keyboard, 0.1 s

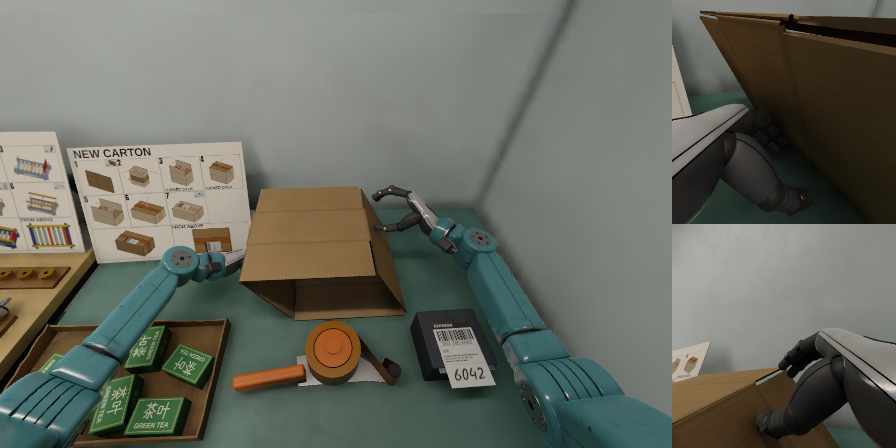R 104 436 494, -91 35 21, 0 -51 86, 60, tips 15 10 124, 21 84 125, 4 84 125. L -146 566 399, 73 66 -19, -26 0 -97, 60, tips 15 -9 124, 21 -84 125, 4 -84 126. Base. Head 0 44. Camera 592, 0 69 72, 100 0 0

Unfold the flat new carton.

R> a6 f6 s1 L> d2 r1 k1 q1 l2
